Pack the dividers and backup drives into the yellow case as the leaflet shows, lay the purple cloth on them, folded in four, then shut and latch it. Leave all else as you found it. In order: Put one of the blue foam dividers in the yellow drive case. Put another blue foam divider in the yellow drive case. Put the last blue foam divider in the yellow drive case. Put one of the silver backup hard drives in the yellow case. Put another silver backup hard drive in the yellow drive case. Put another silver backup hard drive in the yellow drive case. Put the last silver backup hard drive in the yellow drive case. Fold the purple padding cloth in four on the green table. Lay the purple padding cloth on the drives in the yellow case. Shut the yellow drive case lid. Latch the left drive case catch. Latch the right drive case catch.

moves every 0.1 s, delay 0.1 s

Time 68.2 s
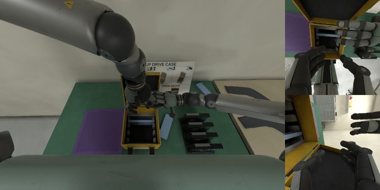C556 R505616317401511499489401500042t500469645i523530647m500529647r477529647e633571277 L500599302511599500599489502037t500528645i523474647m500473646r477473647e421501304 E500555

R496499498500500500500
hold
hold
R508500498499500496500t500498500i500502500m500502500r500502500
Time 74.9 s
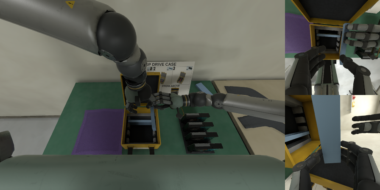C556 R510617317401512498488401500045t500466645i523529646m500529647r477529647e635567275 L500599302510599501599490501037t500528645i523474647m500473646r477473647e422500304 E500555

R476497499t500508499i500497500m500496499r500496499
R487499499t500509499i500496500m500495499r500495499
Rt500510498i500495499r500494499
R499500499500500500500t500509498m500494499
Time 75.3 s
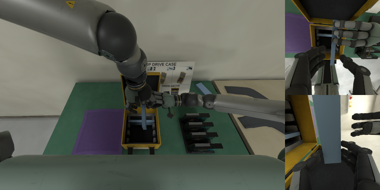C556 R504616317401511499489401499044t500467645i523529647m500529647r477529647e632570278 L500599302510599501599490501037t500528645i523474647m500473646r477473647e422500304 E500555

Rt500507498i500496499m500495499r500495499
Rt500505499i500497499m500496499r500496499 L499501499t500498500i500503500m500501500r500502500
Ri500498500m500497500 L500507499t500495500i500504500m500504500r500505500
Rt500504500r500497500 L501514500500499499500
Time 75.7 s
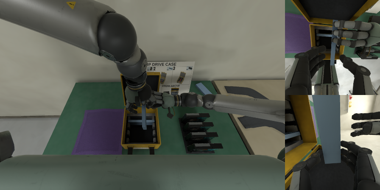C556 R504616317401510499490401499043t500467645i523528646m500528647r477528646e632570278 L500600302510599501599490501035t500527645i523476647m500474646r477474647e423501304 E500555

Rr500498500 L502520500499499499500t500497499i500502499m500501500r500502499
L502522501t500493498i500505499m500503500r500504499
Rt500504499m500498499 L502521501500499500500t500499500i500501500m500499500r500501500
Rt500503499i500499499 L501516500t500497500i500502500m500502500r500502500
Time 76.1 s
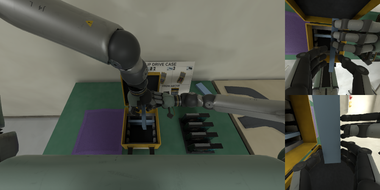C556 R504617317401510499490401499044t500467645i523529647m500528647r477528647e632570278 L501609303511599500599489502027t500522644i523479646m500477646r477479646e426507309 E500555

Rm500499500r500499500 L500509499t500501501m500501500r500500501
R499499498i500499500 Lt500497500i500504500m500505500r500504500
Rt500507499i500498500m500497499r500497499 Lt500496500i500505500m500507500r500505500
Rt500509499i500496500m500495499r500495499 Lt500496500m500509500r500505500
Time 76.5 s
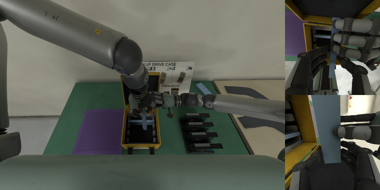C556 R504616317401510499490401499045t500466645i523529646m500529647r477529647e632570278 L502612303511599500599489503022t500520644i523482646m500481646r477481647e426509310 E500555

Lt500496500i500505500m500504500r500505500
Lt500496500i500505500m500505500r500505500
Rt500507498i500497499m500496499r500496499 Lt500496500
Rt500505499m500497499r500497499 Lt500498499i500501499m500501499r500501499
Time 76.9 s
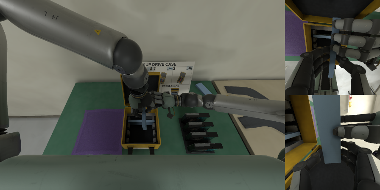C556 R504616317401510499490401499043t500467645i523528646m500528647r477528647e632570278 L502612303511599500599489503013t500517645i523486647m500486647r477486647e426509310 E500555

Rt500504499i500499499 Lt500493497i500503498m500503498r500503498
Rt500503500i500499500m500498500r500498500 Lt500489495i500505498m500505498r500505498
Rt500504499 Lt500489495
Lt500489496i500506498m500506498r500506498
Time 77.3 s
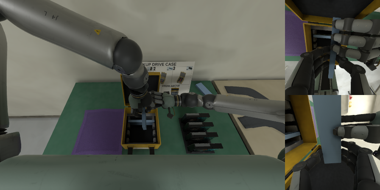C556 R504616317401510499490401499045t500467645i523530646m500529647r477529647e632570278 L502612303511599500599489503011t500515644i523487646m500487646r477487646e426509310 E500555

Rt500502500i500499500m500499500r500499500
Rt500501500i500499500
Rt500501500i500500499m500500499r500500499
Rt500500499i500500499 Li500505498m500506498r500506498
Ri500500499m500500499r500500499
Rt500498500i500502500m500502500r500502500
Rt500495500i500506500m500507500r500508500
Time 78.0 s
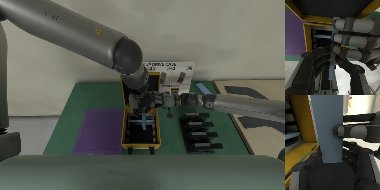C556 R504616317401510499490401499051t500463645i523532646m500532647r477532647e632570278 L502612303511599500599489503008t500514644i523488646m500488646r477488646e426509310 E500555

Rt500491500i500510500m500511500r500511500
hold
Rt500497500i500504500m500504500r500504500
hold
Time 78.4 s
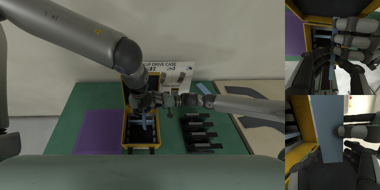C556 R504616317401510499490401499068t500456645i523541646m500542647r477542647e632570278 L502612303511599500599489503008t500514644i523488646m500488646r477488646e426509310 E500555

R501499499m500499500r500499500
R509498499t500501500
R519497500t500501500
R533495501500499499500e512485484 L499499498
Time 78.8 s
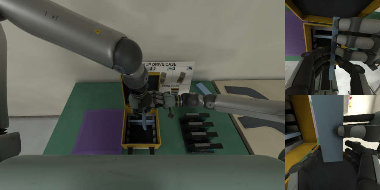C556 R507616317401510499490401499067t500456645i523541646m500541647r477541647e634569275 L502612303511599500599489503008t500514644i523488646m500488646r477488646e427509310 E500555

R544494504500497498500
R540493512501492495500 L499500498500497500500e501497499
R530494521502487491500 L498501498500493500500e502499500
R523494527503484489500 L497502498500489501500
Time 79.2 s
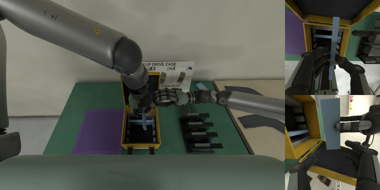C556 R524614321402516491484401497067t500457645i523541646m500541647r477541647e637561273 L501612303511599500599489506008t500514644i523488646m500488646r477488646e426508310 E500555

R518494527503484488500 L497503498500485501500
R517494526503484488500 L498504496500480502500
R517493526503484488500 L498505494500475502500
R516493524503485489500 L498506493500471503500
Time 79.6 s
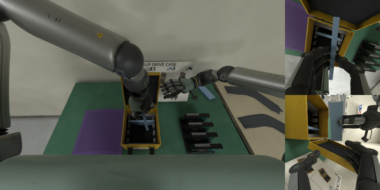C556 R535613333412534468469406486067t500457645i523541646m500541647r477541647e629551287 L501614302507600502593492536008t500514644i523488646m500488646r477488646e430510311 E500555

R515493523503486489500 L497507493500467503500e514503503
R511495517503489491500 L496507494500466503500e514503503
R506496511502492494500 L496507494499466503500e513505503
R502498505 L497507493499465503500e513507504
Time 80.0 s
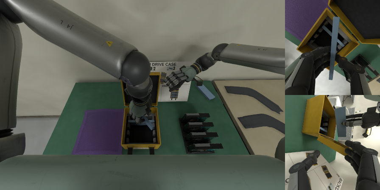C556 R541612341423546456461411477067t500457645i523541646m500541647r477541647e617539299 L500618299501600504564497576008t500514644i523488646m500488646r477488646e436511312 E500555

L498507493500466504500
L498506494500469503500
L497506494500471503500
L497507495500474502500
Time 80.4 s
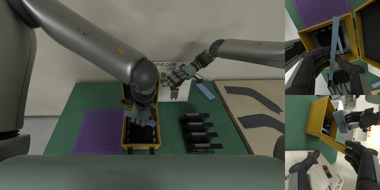C556 R541612342424546455460411476067t500457645i523541646m500541647r477541647e615539300 L499621297495600502527499596008t500514644i523488646m500488646r477488646e440515314 E500555

L498510496500479502500
L502521497500487501500
L505533498500494501500
L504536499
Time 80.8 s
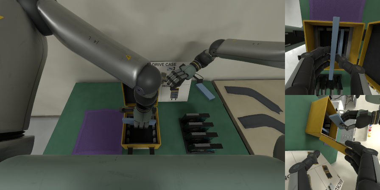C556 R541612342424546455460411476067t500457645i523541646m500541647r477541647e616539301 L500628296492600500500500600008t500514644i523488646m500488646r477488646e446523317 E500555

L502531499e511521505
L500525498e506515504
L499518498
L499510499
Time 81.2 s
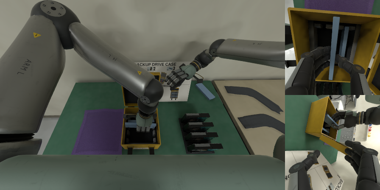C556 R541612342424546455460411476067t500457645i523541646m500541647r477541647e615539300 L500641296491600500500500600008t500514644i523488646m500488646r477488646e449530318 E500555

Lt500490496i500505499m500505499r500504499
hold
hold
hold
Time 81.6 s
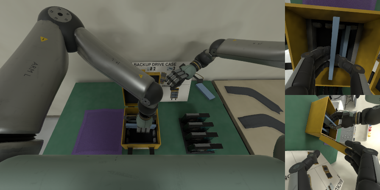C556 R541612342424546455460411476067t500457645i523541646m500541647r477541647e615539300 L501643296491600500500500600008t500513644i523488646m500488646r477488646e450531319 E500555

Li500506497m500506497r500506498
hold
L498499498
hold
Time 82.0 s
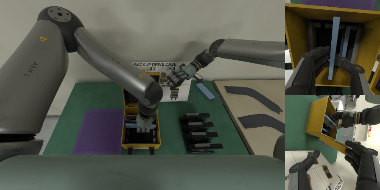C556 R541612342424546455460411476067t500457645i523541646m500541647r477541647e615539300 L501643296491600500500500600007t500513644i523489646m500488646r477488646e450530319 E500555

L499499499
hold
R500499499501500499500t500498500i500502500m500502500r500502500
R507502501501500497500t500495500i500505500m500505500r500505500 L500502500498499499500
R516505503502500495500t500493500i500508500m500508500r500508500 L500504502496498498500
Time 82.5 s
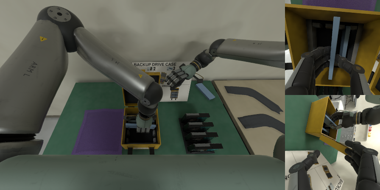C556 R541612342424547455459412476068t500456645i523542646m500542647r477542647e615538301 L500643296491600499500501600007t500513644i523489646m500488646r477488646e449531319 E500555

R527509506504500491500m500506500r500506500 L500506503495498498500
R538514508506501488500 L500506502496498498500
R546517509507501486500e494493504 L500507500
R549518509507501485500e493501506 L501506499
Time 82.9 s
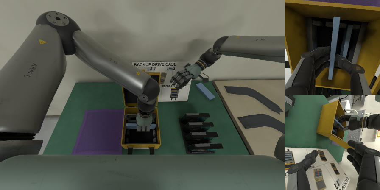C556 R556618345431560460447420470080t500450645i523549646m500548647r477548647e614533300 L501645297494600493496507600007t500513644i523489646m500488646r477488646e446534320 E500555

R550519510507501484500e493506507 L502505498500500500500
R550520510507502483500e496509505 L502505499
R550519510507502484500e498506503 L501506499500500499500
R549519510507501484500e499507503 L499506499500500497500
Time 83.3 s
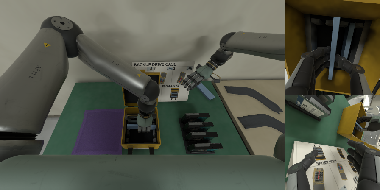C556 R578627351446578469430438464081t500450645i523549646m500549647r477549647e613535301 L502648297494600493496507600007t500513644i523489645m500488646r477488646e447536320 E500555

R550520510508501484500 L498507499500500496500
R549520510508502484500 L497509499500500496500
R550520510508502484500e504511499 L497510498500500496500
R550520510508502484500e502514500 L496511498500500496500
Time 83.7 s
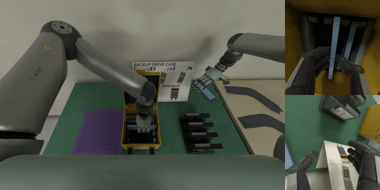C556 R601636356465592480417460460081t500450645i523549646m500549647r477549647e615538300 L501652297499600492497508600007t500513644i523489645m500488646r477488646e442540321 E500555

R550520510508502484500e504516499 L497513499
R549520511509502484500e505518497 L498514499501500499500
R548520510508502485500e503519499 L499514499
R544519508508502486500e502520499 L499512499t500493497i500504499m500504499r500505498
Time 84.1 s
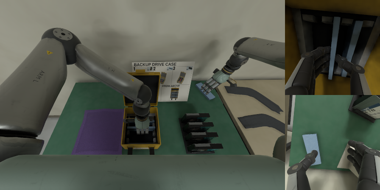C556 R623646362487599492410485459081t500450645i523549646m500549647r477549647e618545299 L501657297502600493497507600007t500513644i523489645m500488646r477488646e441544321 E500555

R532521506506502490500e500519502 L499507499t500498500i500501500m500501500r500502500
R519524503504501494500e496518504 Lt500501500i500499500m500499500r500499500
R507523501
R500516500 Lt500501500m500499500r500499500
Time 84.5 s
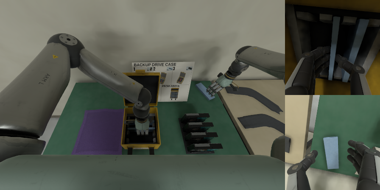C556 R636658365500600500408500461081t500450645i523549646m500549647r477549647e617553299 L501661297502600493497507600011t500515644i523487646m500487646r477487646e441546321 E500555

R498510499 Li500499500r500499500
Lt500502500i500497500m500497500r500497500
Lt500503499i500496499m500496499r500496499
L499498499t500504499
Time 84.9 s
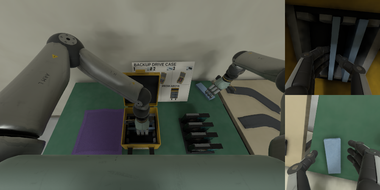C556 R636661365500600500408500460081t500450645i523549646m500549647r477549647e617555300 L501661297502600493497507600015t500517644i523485646m500484646r477484646e442546321 E500555

L499492499t500502500i500498500m500498500r500497500
L499484499t500502501i500498501m500498501
L500477499i500498501
L499471499t500502501
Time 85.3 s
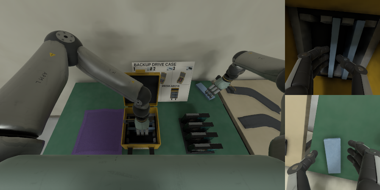C556 R636661365500600500408500460081t500450645i523549646m500549647r477549647e617555300 L501656297502600493497507600020t500519644i523482646m500482646r477482646e440542321 E500555

L499463499
L499460499m500499500e492470495
L499468499e495475495
L499476499r500499500e496483496
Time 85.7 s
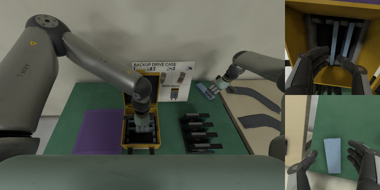C556 R636660365500600500408500460081t500450645i523549646m500549647r477549647e617554300 L501641297502600493497507600022t500521645i523481646m500481646r477481646e437530319 E500555

L499480499e495487497
L499479499e495485496
L499471499
L499464499
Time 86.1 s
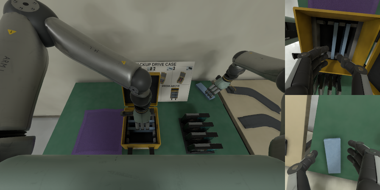C556 R636660365500600500408500460081t500450645i523549646m500549647r477549647e617555300 L501631297502600493497507600022t500521645i523481646m500481646r477481646e435523317 E500555

L500469499
L499479499
L499489499
hold
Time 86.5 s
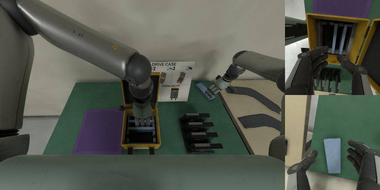C556 R636660365500600500408500460081t500450645i523549646m500549647r477549647e617555300 L501619297502600493497507600022t500521645i523481646m500481646r477481646e432517314 E500555

hold
hold
hold
hold
hold
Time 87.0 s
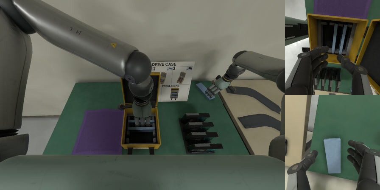C556 R636660365500600500408500460081t500450645i523549646m500549647r477549647e617555300 L501619297502600493497507600022t500521645i523481646m500481646r477481646e433517314 E500555

R499498498
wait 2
R498498498
hold
R498502500500501499500 L499498499500501499500t500504500i500495500m500496500r500496500
R497509503 L499497500500504499500t500508500i500492500m500492500r500492500
R496516505500501500500 L498496501501508499500
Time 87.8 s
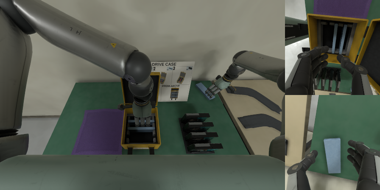C556 R636661365500600500408500461081t500450645i523549646m500549647r477549647e615556301 L501619297503600493499507600026t500522645i523479646m500479646r477479646e432516314 E500555

R496520504500501500500 L498494501501513499500
R497521502 L499492502502517499500
R498518500 L499490503502521498500e497489495
R499511498t500505500i500496500m500497500r500497500 L498488503503525498500e496487494
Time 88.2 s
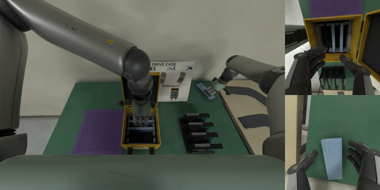C556 R635671367500600499408500462081t500450645i523549646m500549647r477549647e609564304 L501616298503600495525504597038t500528645i523474646m500473646r477473646e431513312 E500555

Rt500509500i500492500m500493500r500493500 L497487504503527498500e495488494
Rt500511500i500489500m500490500r500490500 L498487504503528498500e493489494
Rt500509500i500488500m500488500r500488500 L498487505503529498500e493490493
Rt500507500i500488500m500488500r500488500 L498487505503529498500e493490493
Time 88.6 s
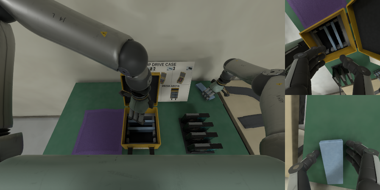C556 R635672367500600500408500462067t500458645i523541646m500543647r477542647e609565305 L500611301505600497558499581038t500529645i523474646m500473646r477473646e429508310 E500555

Rt500508500i500495500m500489500r500489500 L498486505503529498500e492490493
Rt500504500i500495500m500495500r500495500 L498487504503528498500e491491493
R499500498t500500499i500500501m500499500r500499500 L498487505503529497500e491492493
Rt500505499i500497500m500498500r500498500 L498487505503528498500
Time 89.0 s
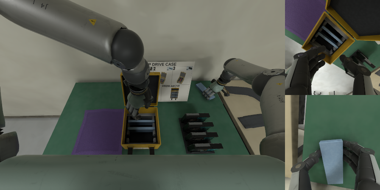C556 R635672367500600500408500462055t500462645i523534646m500534647r477535647e609565305 L500605303507600499587494549038t500529645i523474646m500473646r477473646e425503306 E500555

Rt500510498i500495499m500495499r500495499 L498488504502526498500
Rt500514498i500493499m500493499r500493499 L498490503502523498500
L498491503502518498500
Rt500513498i500492499m500492499r500492499 L499493502502513499500
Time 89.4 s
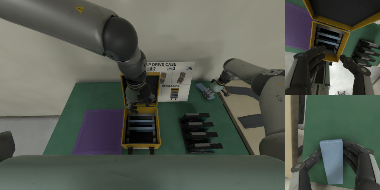C556 R635673367500600500408500462050t500465645i523533646m500533646r477534646e609565305 L499600305511599500599490511038t500529645i523474646m500473646r477473646e421501304 E500555

Ri500491499m500492499r500491499 L499495501501509500500
Rt500512498i500491499m500491499r500491499 L499497500500505500500
Rt500512498i500491499r500491499 L499499499
R500495498
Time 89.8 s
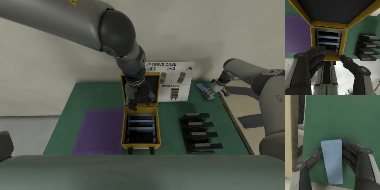C556 R635673367500600500408500462046t500467645i523531646m500531646r477531646e609565305 L499599306511599499599489502038t500529645i523474646m500473646r477473646e421500303 E500555

R500486498t500513498i500492499m500492499r500492499
R499475498501501500500
R497468496501501501500t500510498i500494499m500495499r500495499
R493467490500501505500t500507498i500496499m500497499r500497499
